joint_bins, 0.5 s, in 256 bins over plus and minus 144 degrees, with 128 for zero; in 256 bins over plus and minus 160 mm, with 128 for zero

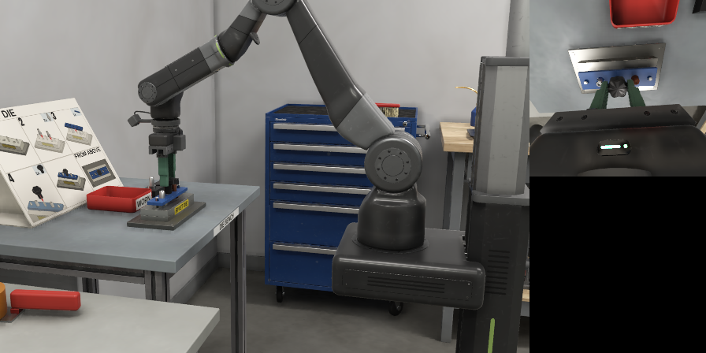R joints -1 43 76 0 61 -1, 612 -58 94, 0 0 -100, 3 -100 0, 33. Torso joints 464. Base. Camera 9 1271 428, 25 -94 -22, -97 -26 0

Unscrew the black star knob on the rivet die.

128 128 128 128 128 75 57 128 128 128 128
